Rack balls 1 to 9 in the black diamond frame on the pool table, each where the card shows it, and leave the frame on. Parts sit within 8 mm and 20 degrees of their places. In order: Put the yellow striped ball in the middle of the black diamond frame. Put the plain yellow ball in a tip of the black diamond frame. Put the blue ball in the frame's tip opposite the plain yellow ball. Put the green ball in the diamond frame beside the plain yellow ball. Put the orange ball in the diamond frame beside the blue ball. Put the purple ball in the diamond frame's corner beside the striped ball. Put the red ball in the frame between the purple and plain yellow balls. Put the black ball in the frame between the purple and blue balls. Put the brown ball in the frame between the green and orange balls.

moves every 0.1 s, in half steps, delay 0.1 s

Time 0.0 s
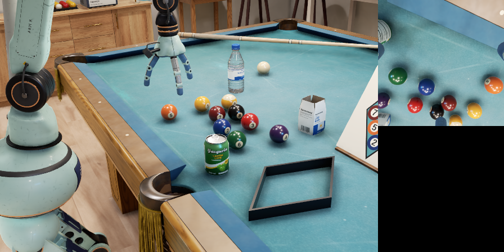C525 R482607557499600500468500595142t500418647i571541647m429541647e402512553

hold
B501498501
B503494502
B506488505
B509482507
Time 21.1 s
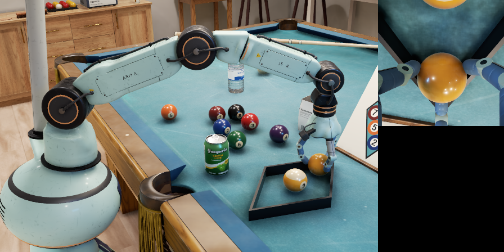C525 R587656510500600500481500598057t500464646i533519646m470518646e503569514

R500500500
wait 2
Rt500510498i488492497m511493497
R498496500t500499500i499500500m501500500
R498488500t500498500i502501500m498501500
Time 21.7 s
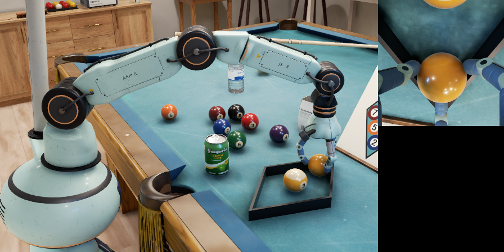C525 R587656510500600500481500598058t500463647i534519646m469518646e503569514

R500476500t500496500i503502500m497502500
R499458502t500491500i508505500m490505500
R492444508500502500500t500491500i506504500m491505500
R479434522500506500500t500494500
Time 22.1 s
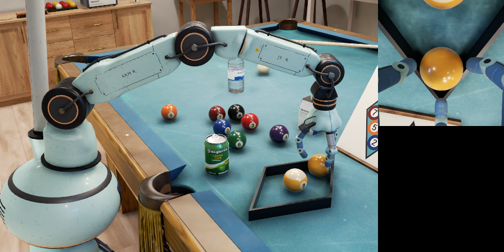C525 R586649511500600500481500598072t500456647i539522647m463522647e502566514

R466432537500510502500
R450442556500512502500
R439456569500514500500
R432472576500516500500
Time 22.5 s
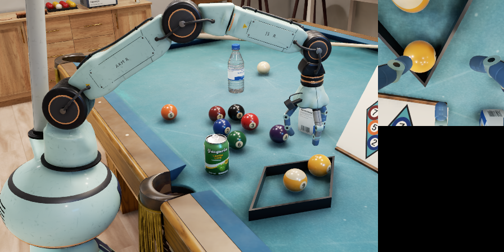C525 R577636520500600500489500599080t500452647i541524646m459524646e495552518

R428484577500516502500
R428494577500516502500
R427498580502516501500
R429498579502516501500
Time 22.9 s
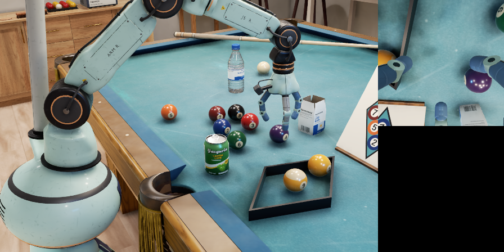C525 R561633537501600500501500600080t500452647i541524646m459524646e483538526

R429500579500516502500
R430500577500516502500
R428500577500518502500
R427504580500516500500
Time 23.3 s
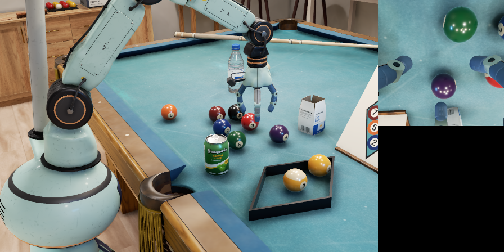C525 R545633555500600500514500599080t500452647i541524646m459524646e473530532

R429508579502514500500
R430516577502514501500
R434526574500514502500
R445540563500512502500
